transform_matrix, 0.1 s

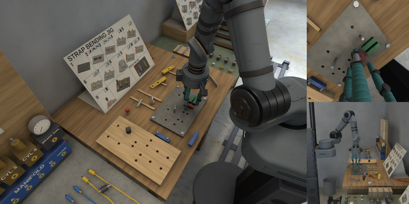R 362 -78 63, 0 0 -100, -22 -98 0, 53. Base. Camera 298 487 741, 25 -58 -77, -93 -37 -2
matrix: 0.976 -0.217 -0.001 0.362 -0.217 -0.976 0.001 -0.078 -0.001 -0.001 -1.000 0.063; gripper: 0.053
base: 0.000 0.000 0.000

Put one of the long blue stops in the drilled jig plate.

matrix: 0.966 -0.259 -0.005 0.355 -0.259 -0.966 0.002 -0.066 -0.005 -0.001 -1.000 0.088; gripper: 0.093
